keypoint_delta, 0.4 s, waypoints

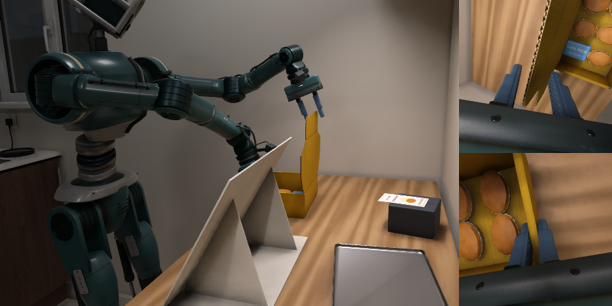R 101 373 1169, 40 91 -14, -35 1 -94, 9. L 267 150 1301, 33 93 -14, -88 36 32, 38. Base. Camera 431, -1 20 98, 100 4 0

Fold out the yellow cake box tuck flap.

R500500500498500496501500504 L500500500533486488467513512 B500500500
